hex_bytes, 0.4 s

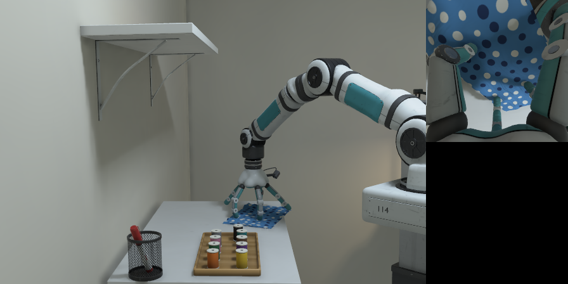R 130 445 1716, 0 100 0, -40 0 -92, 121, tips 0 -67 147, 112 -37 129, 40 56 147, -41 56 147, -113 -36 129. Camera 1410, 0 12 99, 100 2 0

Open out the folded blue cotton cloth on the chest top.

7DD8107F57F480688E3FD8008178008008008007EA7E77FF8217D0801800800800
